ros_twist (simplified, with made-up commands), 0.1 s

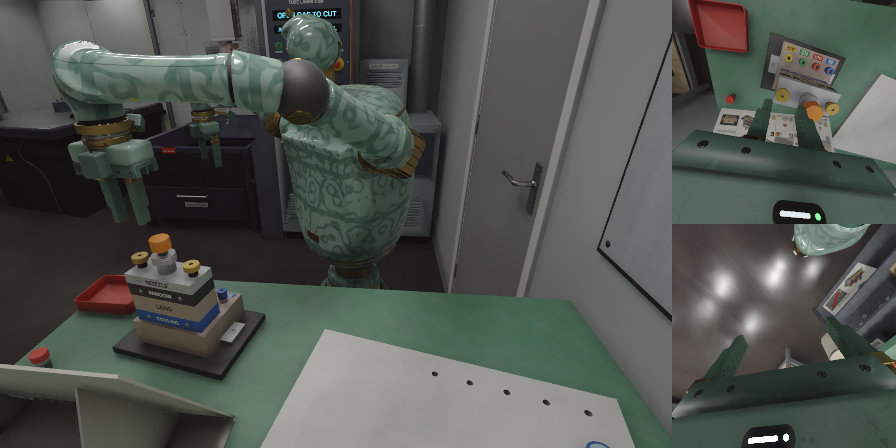R 294 -362 186, 0 0 -100, 0 100 0, 110. L 604 151 259, -1 0 -100, -62 79 0, 33. Base. Camera 659 780 497, -54 -72 -44, -79 61 -2

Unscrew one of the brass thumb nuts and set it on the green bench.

right_twist: {linear: {x: 0.000, y: 0.000, z: 0.000}, angular: {x: 0.00, y: 0.00, z: 0.00}}
right_gripper: {position: 0.110}
left_twist: {linear: {x: 0.000, y: 0.000, z: 0.000}, angular: {x: 0.00, y: 0.00, z: 0.00}}
left_gripper: {position: 0.033}
cmd_vel: {linear: {x: 0.000, y: 0.000}, angular: {z: 0.00}}
